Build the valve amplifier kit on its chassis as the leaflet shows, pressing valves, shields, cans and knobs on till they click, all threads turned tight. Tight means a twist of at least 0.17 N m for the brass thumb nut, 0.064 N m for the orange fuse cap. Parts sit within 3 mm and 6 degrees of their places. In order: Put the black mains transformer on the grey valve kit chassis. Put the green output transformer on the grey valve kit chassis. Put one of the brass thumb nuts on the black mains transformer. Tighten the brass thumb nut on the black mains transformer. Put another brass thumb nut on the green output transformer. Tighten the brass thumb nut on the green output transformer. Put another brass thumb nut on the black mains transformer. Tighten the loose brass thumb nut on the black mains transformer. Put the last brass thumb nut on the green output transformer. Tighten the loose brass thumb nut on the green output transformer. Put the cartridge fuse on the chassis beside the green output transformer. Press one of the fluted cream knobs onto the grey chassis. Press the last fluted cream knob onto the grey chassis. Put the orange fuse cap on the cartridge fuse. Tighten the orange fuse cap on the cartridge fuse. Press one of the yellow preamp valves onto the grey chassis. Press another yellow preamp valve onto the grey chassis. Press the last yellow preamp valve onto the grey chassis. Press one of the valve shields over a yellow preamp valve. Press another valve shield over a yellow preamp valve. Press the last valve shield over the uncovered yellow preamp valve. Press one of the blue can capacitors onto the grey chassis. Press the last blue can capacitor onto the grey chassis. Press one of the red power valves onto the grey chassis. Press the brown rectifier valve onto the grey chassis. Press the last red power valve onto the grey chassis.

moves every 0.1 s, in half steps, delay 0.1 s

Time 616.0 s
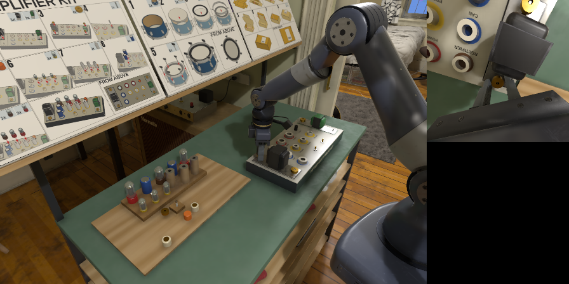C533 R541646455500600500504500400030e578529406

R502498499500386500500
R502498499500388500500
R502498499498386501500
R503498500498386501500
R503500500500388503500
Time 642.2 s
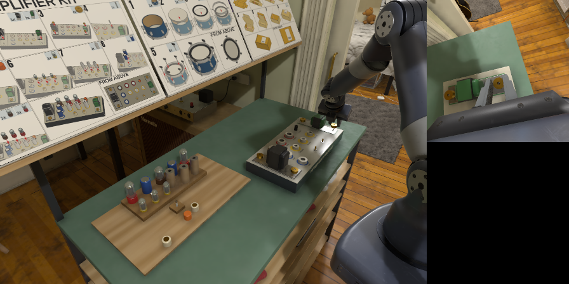C533 R626640502535582545579500438024e611529419

R500510497
R502510499
R500510500
R500510500
R502498499
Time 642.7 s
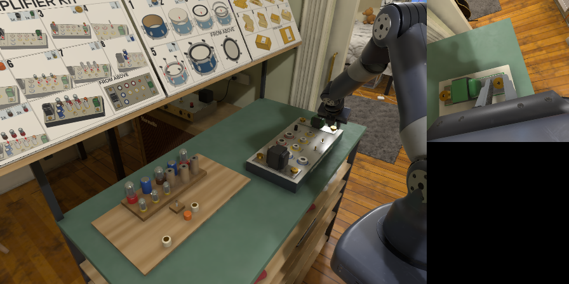C533 R626642502535582545578500438023e611530420

R500498500
hold
hold
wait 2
R500498500500498500510
hold
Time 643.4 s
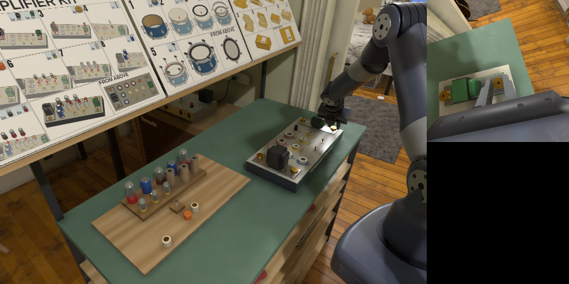C533 R626642502535582545578500438023e611530420

hold
hold
hold
R500492497496498501500
R499478498490492506500
R499476498480486514500
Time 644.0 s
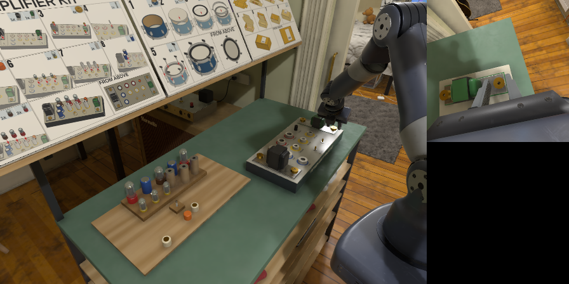C533 R626642502534583544579500439033e611530420

R499486496470478520500
R497496497464474522500
R497504497455468524500
R496514495448464525500
R495524494454468520500
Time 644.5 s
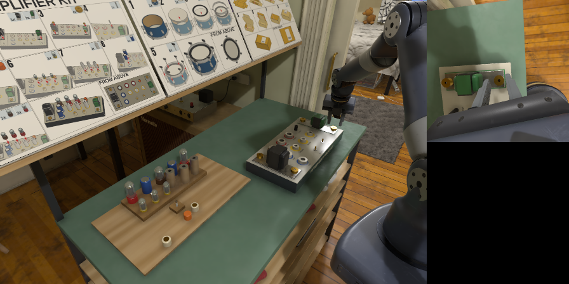C533 R626639501509598518592499460033e619534424

R498532494471480512500
R499526496485490507500
hold
hold
hold
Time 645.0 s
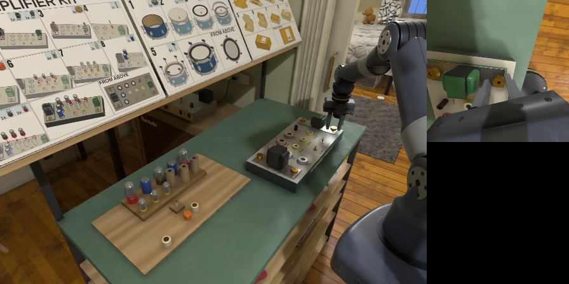C533 R625645501499600500596500472033e621542429

R503498497499546498479
R506498498500592497500
R504498499500612497500
R502498499502612499500
R502498499502614499500
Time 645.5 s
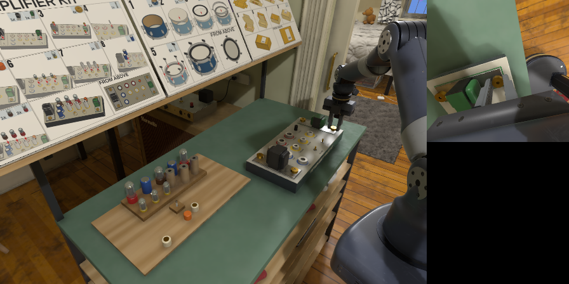C533 R625645501500600500569500427024e621542429

R502498499499614498500
R502498499499614498500
R502498499500612497500
R502498499500610497500
R502498499500612497500
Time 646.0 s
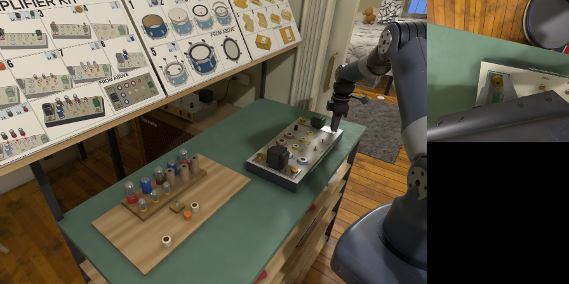C533 R625645501500600500470500405024e622542429

R502498499502614499500
R502498499502610499500
R502498499502612499500
R502498499500612497500
R502498499500612497500
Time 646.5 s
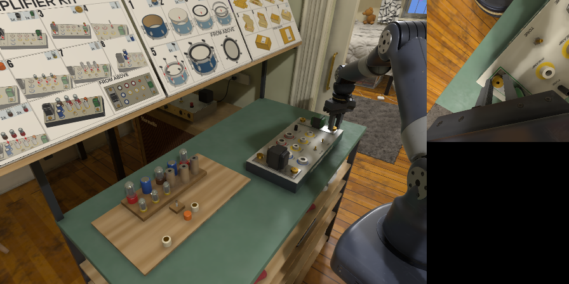C533 R625645501500600500403500478024e622541429

R502498499500614497500
R502500499500612497500
R502500499500612497500
R502500499500614497500
R502500499500612497500
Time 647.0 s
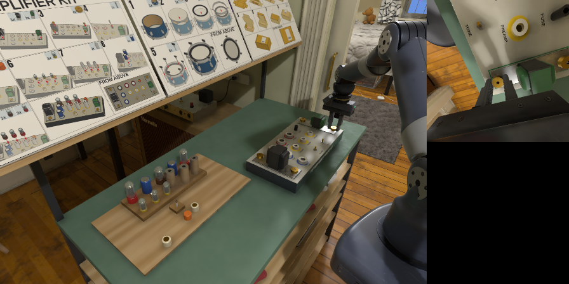C533 R625645501500600500432500574024e622542429

R502500499500612497500
R502500499500612497500
R502500499500610497500
R502500499499610498500
R502500499499612498500
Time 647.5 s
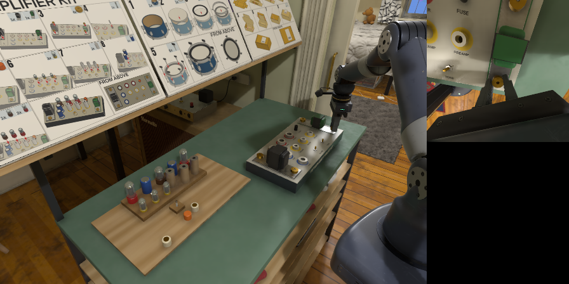C533 R625645501500600500529500596024e621542429

R502500499500614497500
R502500499500612497500
R502500499502604499500
R502500499502566499500
R502500499500524500500
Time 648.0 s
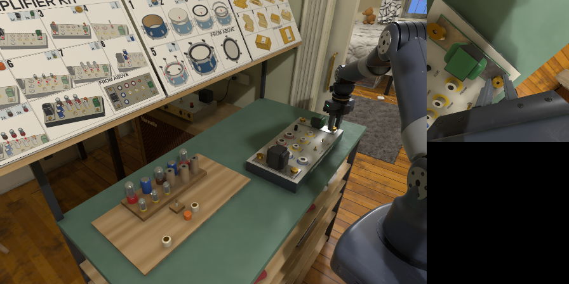C533 R625645501500600500597500524024e622542429

hold
hold
R502500499500452500510
R502500499500406500507
R502500499500386500500
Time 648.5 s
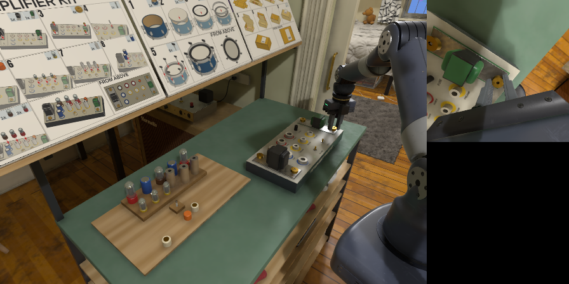C533 R625645501500600500597501526025e622542429

R500498497501386502500
R500498497501386502500
R500496497500386500500
R499498498498386501500
R499498498500388503500
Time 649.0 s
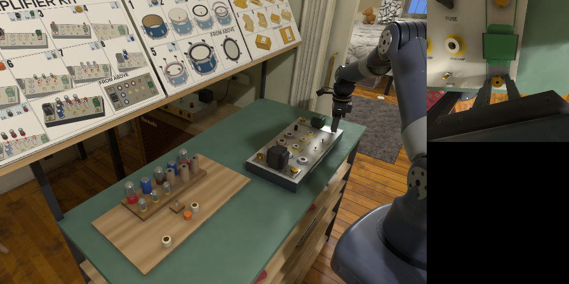C533 R626645501500600500525500597031e621542429

R502500499500388503500
R500498497501386502500
R500498497500388500500
R499498498500388500500
R500498500498388501500
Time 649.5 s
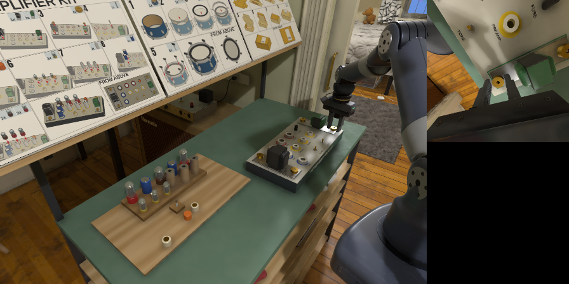C533 R626645501500600500428500570031e621541429

R502498499500386503500
R500498497501388502500
R500498497501388502500
R499498498500386500500
R502500499500386500500
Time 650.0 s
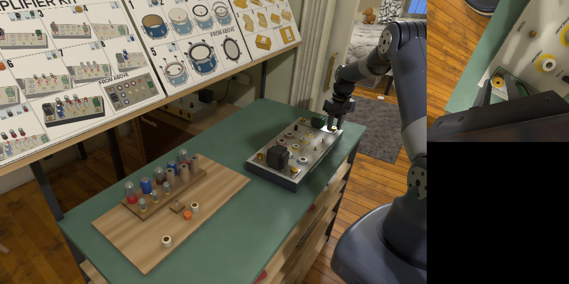C533 R625645501500600500404500473031e622541429

R500500497498386501500
R500498497498386501500
R500498500501388502500
R500498500501388502500
R500498497501388502500
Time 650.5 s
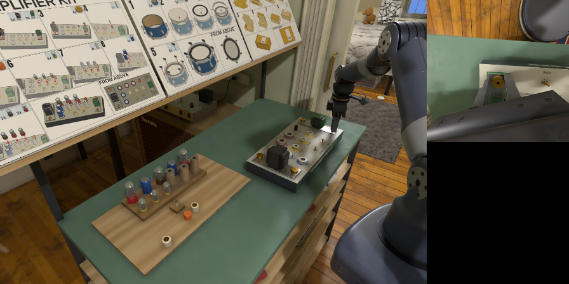C533 R625645501500600500487500401031e622542429

R500498497500388500500
R500498497500388500500
R502498499498388501500
R502498499500386503500
R502500499501394502500
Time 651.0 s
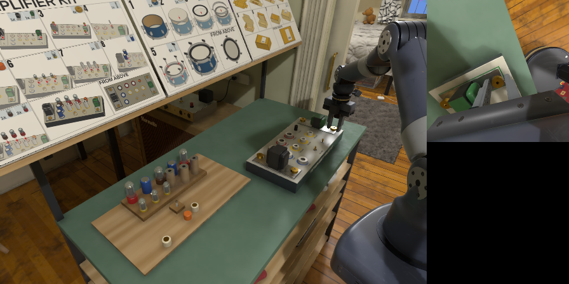C533 R626645501500600499579499439031e622542429

R499498498501434502500
R499498498500476500500
hold
R500500497500500500500
hold
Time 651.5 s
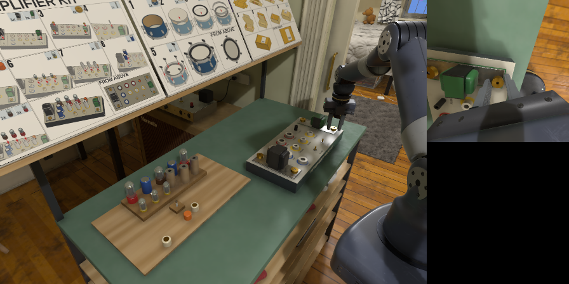C533 R625645501500600500597500475031e621542429

hold
R502498499500548500481
R502498499502594499500
R500498497502612499500
R500498497499612498500
R500498497499612498500
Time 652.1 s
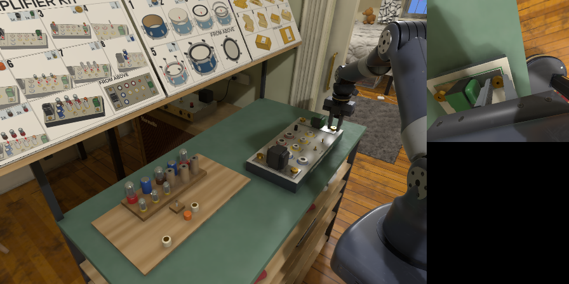C533 R625645501500600500562500422024e622542429

R502498499500614497500
R502498499500612497500
R502498499499614498500
R502498499500612500500
R502498499502612499500
